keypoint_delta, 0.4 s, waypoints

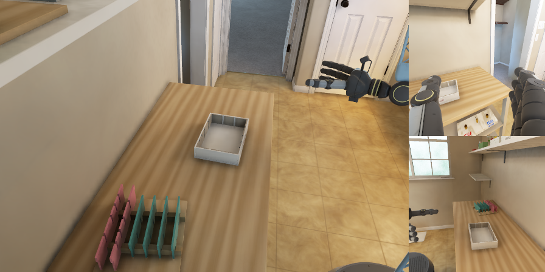R 441 503 1065, -82 7 56, 57 12 81, 152, tips 0 -92 176, 30 90 178, 0 90 178, -30 90 178. Base. Camera 757, 1 60 80, 100 -2 0

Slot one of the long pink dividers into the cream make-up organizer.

B511500500
